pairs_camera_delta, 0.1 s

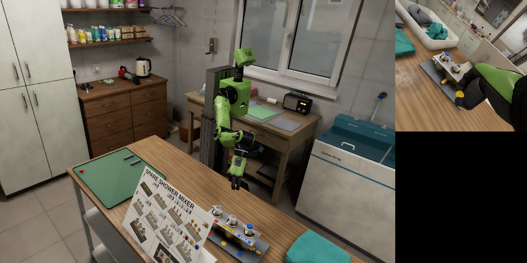R 183 251 1194, -4 88 47, -41 42 -81, 15, tips 15 31 124, 23 61 125, 6 62 125, -10 43 56. Base. Camera 1775, 3 -88 -47

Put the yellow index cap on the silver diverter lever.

position x=+0 y=+0 z=+0 grip=-14 thumb thumb_x=+1 thumb_y=+12 thumb_z=-3 index index_x=-1 index_y=-5 index_z=-2 middle middle_x=+0 middle_y=-7 middle_z=-3 ring ring_x=+0 ring_y=+0 ring_z=+0 | base forward=+53 left=-1 turn_left=-2.8
